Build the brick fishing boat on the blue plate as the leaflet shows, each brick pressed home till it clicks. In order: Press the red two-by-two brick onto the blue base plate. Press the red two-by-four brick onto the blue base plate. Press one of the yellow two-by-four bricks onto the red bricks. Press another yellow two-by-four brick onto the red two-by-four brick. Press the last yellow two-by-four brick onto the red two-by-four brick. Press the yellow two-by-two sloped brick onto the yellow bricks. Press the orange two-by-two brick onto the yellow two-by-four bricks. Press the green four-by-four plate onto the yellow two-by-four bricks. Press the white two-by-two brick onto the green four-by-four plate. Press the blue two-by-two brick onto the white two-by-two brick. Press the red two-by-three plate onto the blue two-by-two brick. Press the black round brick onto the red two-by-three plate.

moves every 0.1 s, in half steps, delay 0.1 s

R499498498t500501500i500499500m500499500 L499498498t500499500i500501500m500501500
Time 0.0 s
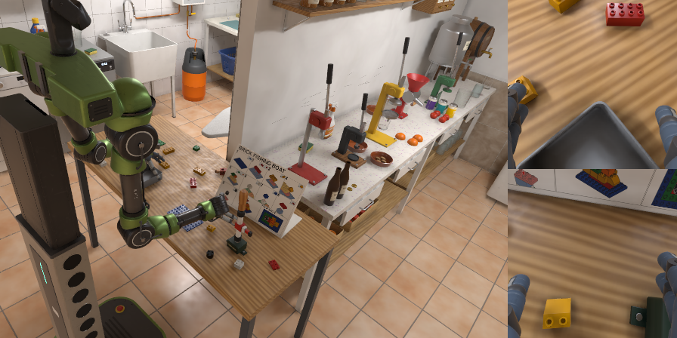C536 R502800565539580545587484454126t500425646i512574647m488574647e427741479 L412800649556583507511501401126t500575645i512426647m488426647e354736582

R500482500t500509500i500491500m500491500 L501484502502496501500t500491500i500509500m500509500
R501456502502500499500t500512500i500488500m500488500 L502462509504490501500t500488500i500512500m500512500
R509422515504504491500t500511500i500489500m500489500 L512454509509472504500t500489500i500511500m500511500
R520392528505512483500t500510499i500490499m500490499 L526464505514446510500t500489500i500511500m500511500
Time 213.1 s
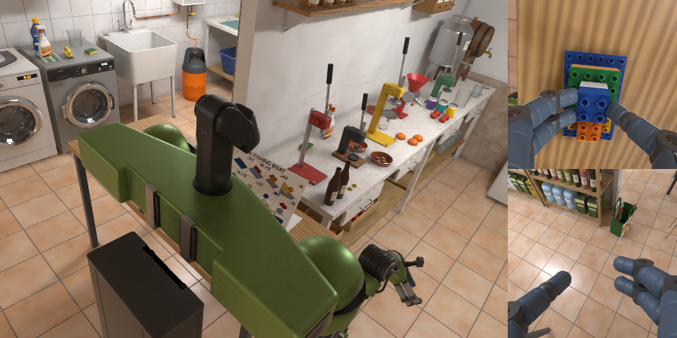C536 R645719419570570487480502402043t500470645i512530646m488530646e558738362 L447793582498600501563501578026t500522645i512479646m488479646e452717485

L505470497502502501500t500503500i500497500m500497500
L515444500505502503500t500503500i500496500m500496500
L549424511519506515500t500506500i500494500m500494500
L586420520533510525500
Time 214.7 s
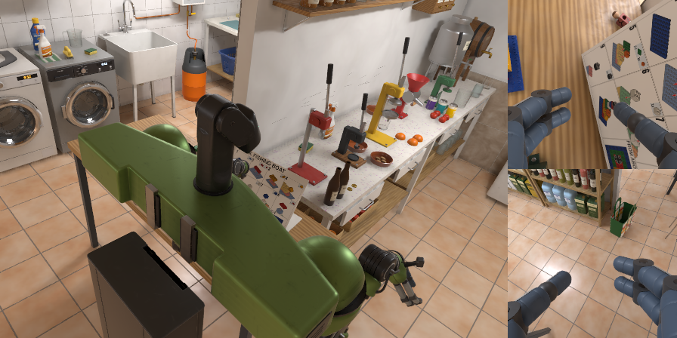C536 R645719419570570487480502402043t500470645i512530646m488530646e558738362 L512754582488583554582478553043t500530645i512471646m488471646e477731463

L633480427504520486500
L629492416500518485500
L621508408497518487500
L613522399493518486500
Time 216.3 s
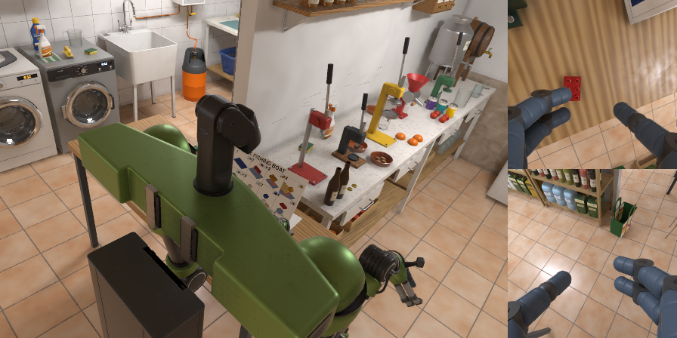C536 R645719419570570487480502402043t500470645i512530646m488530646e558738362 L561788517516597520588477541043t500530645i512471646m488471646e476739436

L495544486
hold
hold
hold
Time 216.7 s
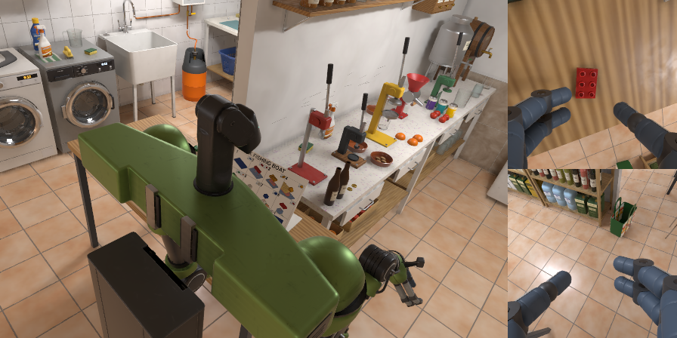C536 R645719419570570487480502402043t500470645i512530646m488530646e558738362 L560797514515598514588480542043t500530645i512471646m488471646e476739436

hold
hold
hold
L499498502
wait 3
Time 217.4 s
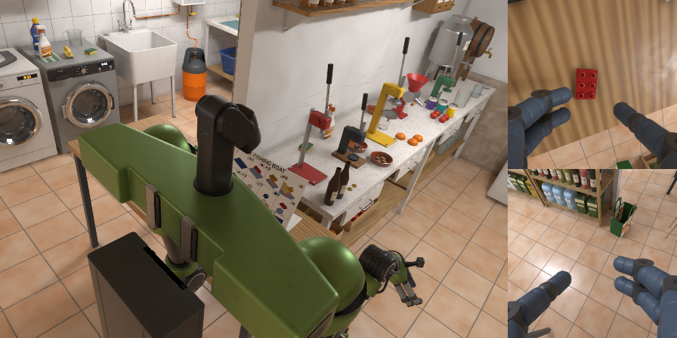C536 R645719419570570487480502402043t500470645i512530646m488530646e558738362 L560797514515598514588480542043t500530645i512471646m488471646e476739436

L501510502492500508500t500497500i500504500m500504500
L502524507483500518500t500493500i500507500m500507500
L503542511477500525500t500492499i500506499m500506499
L505556512477500523500t500499500i500502500m500502500
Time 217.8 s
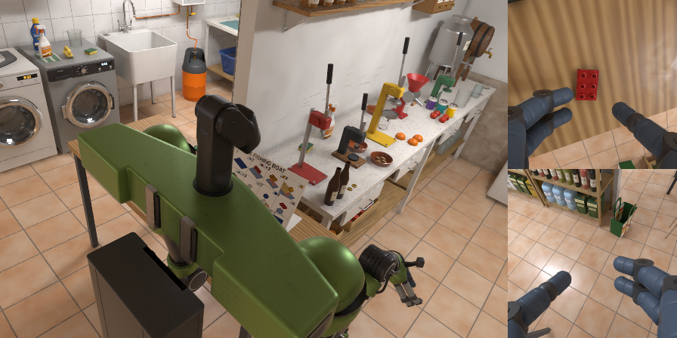C536 R645719419570570487480502402043t500470645i512530646m488530646e558738362 L560799514511599510589485543037t500528645i512474646m488473646e479739439

L502558507t500497501i500504501m500504501
L499552502492500508500t500497501i500504501m500503501
L497532497i500504500m500504500
Lt500490497i500509498m500508498
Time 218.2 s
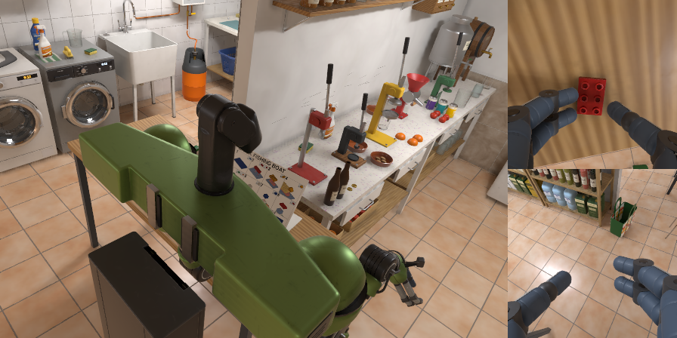C536 R645719419570570487480502402043t500470645i512530646m488530646e558738362 L561809516501600500590499544028t500523645i512478647m488478647e486736446

Lt500480491i500517494m500517494
Lt500501500i500499500m500500501
L500500500t500507503m500495502
Li500491503
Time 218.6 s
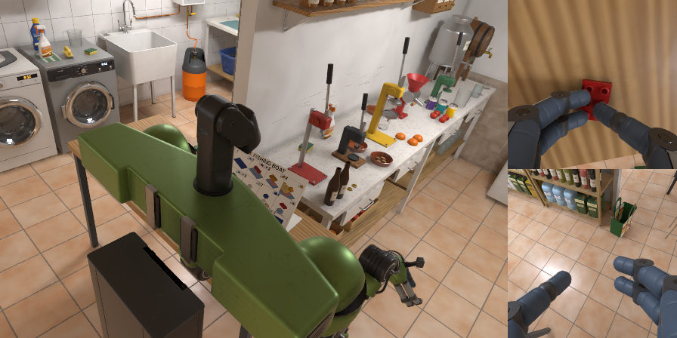C536 R645719419570570487480502402043t500470645i512530646m488530646e558738362 L560810516500600500590500544003t500509641i512490644m488489644e486735447

Lt500505502m500493502
L501498498502504499500t500497500i500504500m500504500
L502500499502508499500t500496500i500505500m500505500
L502500499502508501500t500496500i500505500
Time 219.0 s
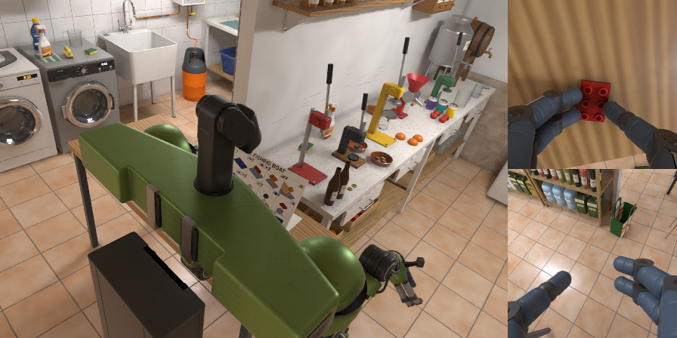C536 R645719419570570487480502402043t500470645i512530646m488530646e558738362 L561811516500600500590500543021t500519645i512482647m488481647e487735447

L502500499500506500500t500496500i500505500m500505500
Lt500497499i500503499m500504499
Lt500496498i500503498m500504498
Lt500494498i500505498m500506498
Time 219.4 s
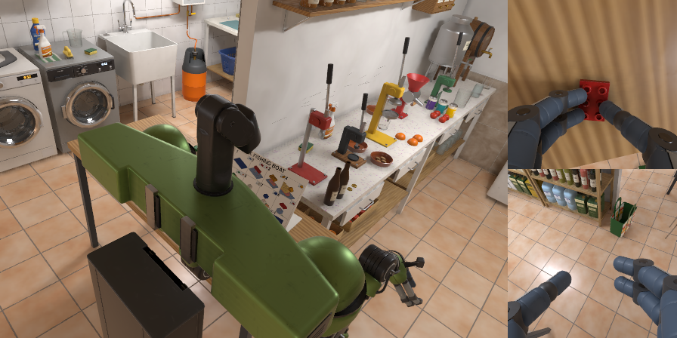C536 R645719419570570487480502402043t500470645i512530646m488530646e558738362 L561810516500600501592500540013t500516645i512486647m488485647e487735447

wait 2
Lt500495498i500505498m500506498
L498500499t500494498i500506498
L498498499t500493498i500507498m500507498
L498496499
L498492499t500492497i500508497m500508497
L497476503503504503500t500491496i500508497m500509497
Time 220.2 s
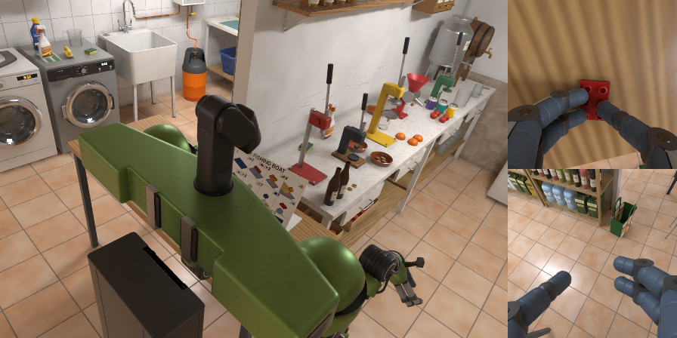C536 R645719419570570487480502402043t500470645i512530646m488530646e558738362 L561810516500600500592500540009t500513645i512487646m488488647e487735447

L497452512511510507500t500489495i500509496m500509496
L496426532521520516500
L495408559535534526500t500488495i500510496m500510496
L490398584545542534500
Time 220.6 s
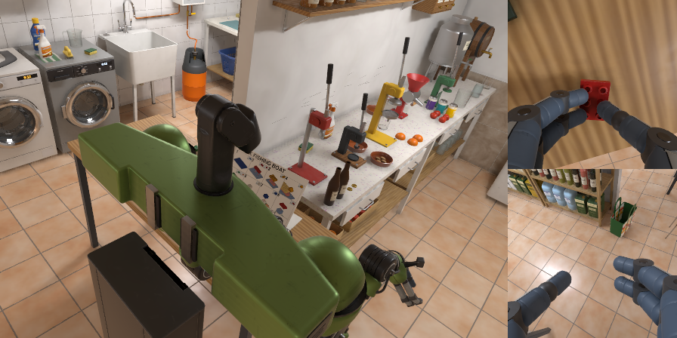C536 R645719419570570487480502402043t500470645i512530646m488530646e558738362 L561802519495600508594502533009t500513645i512487646m488488647e487735447

L484396599546542539500t500486494i500511495m500512495
L474396607542532538500
L464396608537522532500t500485493i500513495m500513495
L448400606532514529500t500484492i500513494m500514494
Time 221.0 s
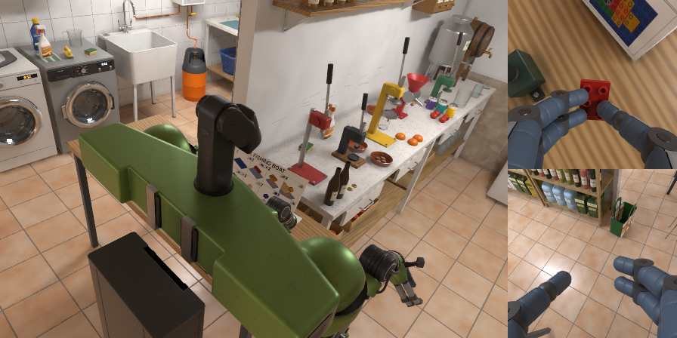C536 R645719419570570487480502402043t500470645i512530646m488530646e558738362 L558785537480591535598516513009t500513645i512487646m488488647e491732451

L434404605527506524500
L420410601522500520500t500482491i500515493m500515493
L408418598517494515500
L397428593513488512500
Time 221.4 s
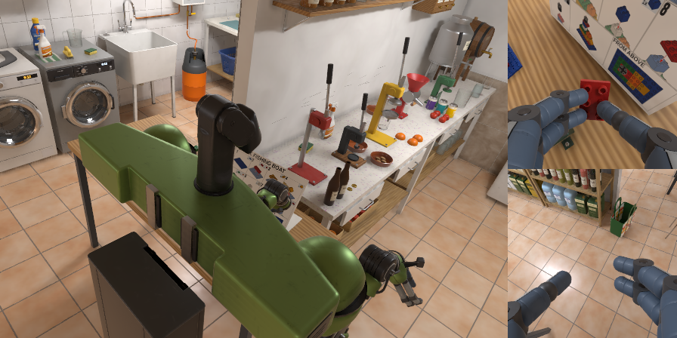C536 R645719419570570487480502402043t500470645i512530646m488530646e558738362 L546769555470581550595528513009t500513645i512487646m488487647e493730457

L387436586510484509500t500480490i500517493m500517493
L377448582508482508500
L367460575505480505500
L359476565501480502500
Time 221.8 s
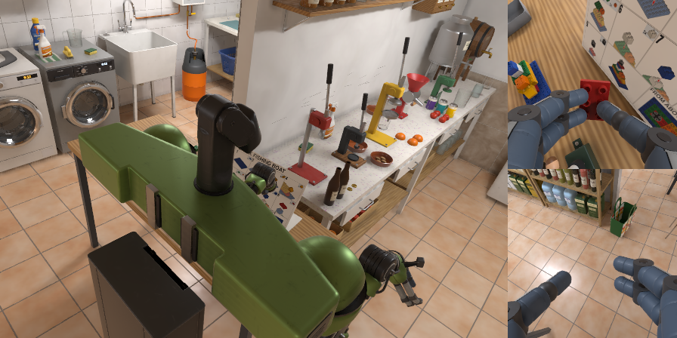C536 R645719419570570487480502402043t500470645i512530646m488530646e558738362 L527759571461577551592531523009t500513645i512487647m488487647e490728464

L355492557498478499500
L351508548495476497500
L350524537491474494500
L350538527488472489500
